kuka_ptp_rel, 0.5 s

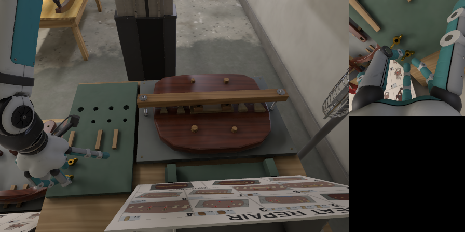R joints 17 75 56 0 48 -18, 711 -205 895, 0 -1 -100, 100 2 0, 25, tips 0 -20 146, 111 -36 131, 11 16 146, -12 17 146, -113 -36 129. Torso joints 868. Base. Camera 958 70 1435, -61 4 -79, 6 100 1

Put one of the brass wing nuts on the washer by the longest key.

PTP_REL {A1 0.00, A2 3.22, A3 -2.96, A4 0.49, A5 0.05, A6 -0.35}
GRIP(24.8)
